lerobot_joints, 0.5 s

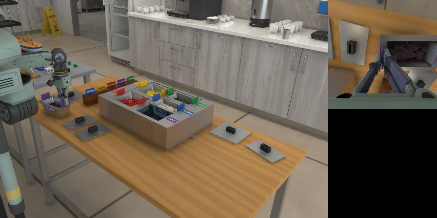R joints -100 97 82 120 -100 -93 -31, 549 259 89, 0 0 -100, -17 99 0, 5. Torso joints 603. Base. Camera -127 -1065 750, 66 61 -44, 68 -73 2
{"j1.pos": -99.6, "j2.pos": 96.8, "j3.pos": 82.2, "j4.pos": 120.3, "j5.pos": -99.7, "j6.pos": -93.0, "j7.pos": -31.2, "grip.pos": 4, "t1.pos": 603.0, "forward.pos": 0.0, "left.pos": 0.0, "turn_left.pos": 0.0}

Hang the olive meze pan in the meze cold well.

{"j1.pos": -96.4, "j2.pos": 101.6, "j3.pos": 75.7, "j4.pos": 118.5, "j5.pos": -107.2, "j6.pos": -96.7, "j7.pos": -34.1, "grip.pos": 0, "t1.pos": 603.0, "forward.pos": 0.0, "left.pos": 0.0, "turn_left.pos": 0.0}
